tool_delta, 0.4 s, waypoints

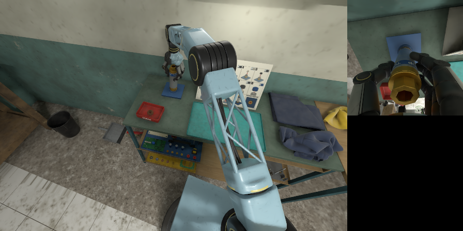R -1 641 819, -1 100 0, 92 0 -40, 51, tips 0 -38 176, 30 19 178, 0 36 178, -30 21 178. Camera 792, 0 81 59, 100 0 0

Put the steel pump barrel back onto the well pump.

R500500500500500508505t500489500i500506499m500510500r500507499
